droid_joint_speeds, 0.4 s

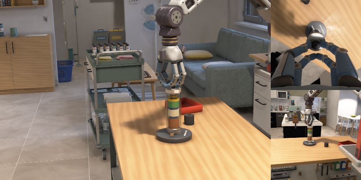R joints -28 48 75 0 57 -104, 806 320 214, 0 0 -100, -67 75 0, 19, tips 19 -17 146, 18 18 146, -18 5 142, -18 -5 142. Torso joints 536. Camera 1114 1885 572, -11 -97 -23, -99 12 -3

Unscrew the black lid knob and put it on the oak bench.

[-0.04, -0.05, 0.11, 0.01, -0.05, -2.11, 0.97, 0.000, -0.004, 0.001, 0.000, 0.002, 0.003, 0.000, 0.003, 0.000, 0.000, -0.002, 0.002, 0.000]
